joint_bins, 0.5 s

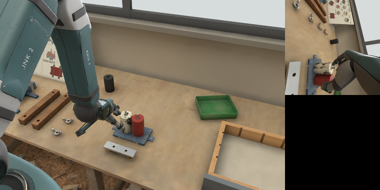R joints -6 46 133 -50 -44, 531 39 118, 38 -38 -84, 77 64 6, 43, tips 15 7 124, 15 86 126, 6 44 74. Torso joints 778. Camera -24 -341 737, 71 36 -61, 44 -90 -2

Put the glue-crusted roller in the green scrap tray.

120 144 109 112 76 113 128 128 128 128 128 128 128 128 128 128
